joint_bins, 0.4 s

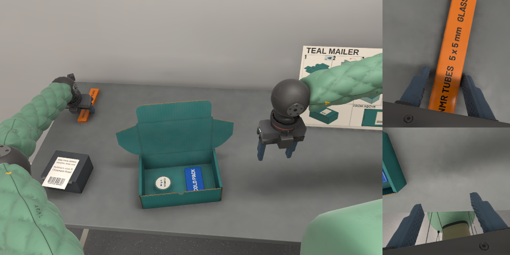R joints 109 46 -115 130 -88 73 -93, 577 -139 218, 0 0 -100, -10 -100 0, 70. L joints 81 34 -105 45 102 -44 -7, 1101 428 16, 42 -13 -90, -28 -96 1, 49. Torso joints 692. Base. Camera 69 196 933, 67 -13 -73, -21 -98 -1

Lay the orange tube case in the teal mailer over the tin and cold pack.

128 128 128 128 128 128 128 161 132 131 128 133 126 125 132 76 128 128 128 128
